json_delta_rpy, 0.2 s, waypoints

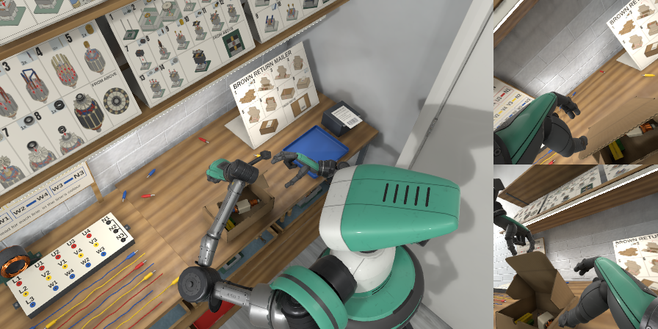R 474 -176 149, 36 85 -39, 80 -6 60, 86, tips 15 -4 125, 24 97 125, 6 97 125, -10 41 66, -21 39 60. L 523 55 264, 7 0 -100, -100 6 -7, 42, tips 15 -18 124, 23 -75 125, 7 -75 125, -10 -41 66, -21 -39 60. Base. Camera -110 576 1410, 44 -43 -79, -69 -73 1

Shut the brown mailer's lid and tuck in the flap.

{"right": {"position": {"x": 0.1, "y": 0.2, "z": -0.1}, "grip": 0.89, "thumb": {"thumb_x": 0.1, "thumb_y": -0.3, "thumb_z": -0.2}, "index": {"index_x": 0.0, "index_y": -0.1, "index_z": 0.1}, "middle": {"middle_x": 0.0, "middle_y": 0.1, "middle_z": 0.0}, "ring": {"ring_x": 0.0, "ring_y": 0.1, "ring_z": -0.1}, "little": {"little_x": 0.3, "little_y": -0.1, "little_z": 0.0}}, "left": {"position": {"x": -3.2, "y": -55.8, "z": -0.6}, "rotation": {"roll": -0.2, "pitch": -0.3, "yaw": 0.1}, "grip": 0.44, "thumb": {"thumb_x": 0.2, "thumb_y": 0.6, "thumb_z": -0.3}, "ring": {"ring_x": 0.0, "ring_y": 0.0, "ring_z": -0.6}, "little": {"little_x": -0.2, "little_y": -0.4, "little_z": -0.4}}, "base": {"forward": 0.0, "left": -0.1, "turn_left": 0.0}}
